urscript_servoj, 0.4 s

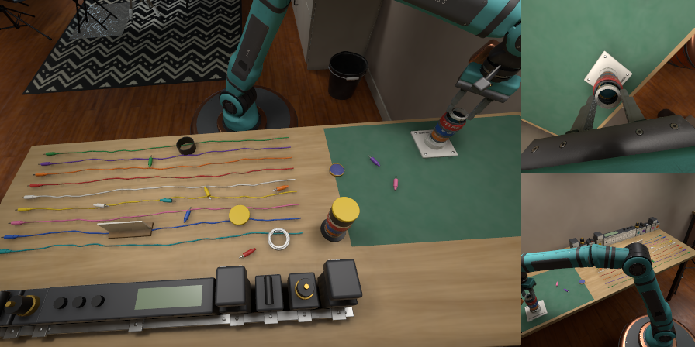R joints -61 19 81 0 80 -84, 445 685 908, 0 0 -100, -58 -81 0, 43. Base. Camera 961 160 1432, -52 -5 -85, -2 100 -5
servoj([-1.0594, 0.3284, 1.4194, -0.0011, 1.3934, -1.4611])
rq_move(155)
set_base([0.000, 0.000, 0.0000])

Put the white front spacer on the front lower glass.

servoj([-1.0602, 0.3300, 1.4220, -0.0007, 1.3909, -1.4619])
rq_move(164)
set_base([0.000, 0.000, 0.0001])
